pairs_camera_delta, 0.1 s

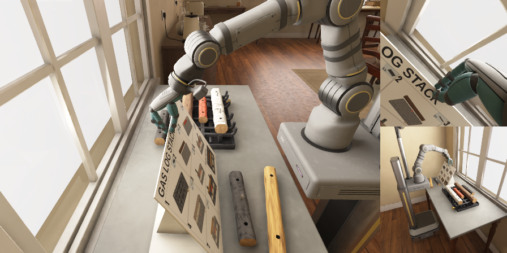R -60 6 568, 11 82 56, -99 8 7, 5, tips 12 27 105, 18 43 106, 3 46 105. Base. Camera 1373, -1 -83 -56

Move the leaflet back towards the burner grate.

position x=-9 y=-31 z=-20 rotation rx=+0.1 ry=-3.2 rz=+4.7 grip=+26 thumb thumb_x=+0 thumb_y=-12 thumb_z=-1 index index_x=+1 index_y=+22 index_z=-3 middle middle_x=+0 middle_y=+15 middle_z=+0 | base forward=+0 left=+0 turn_left=+0.0
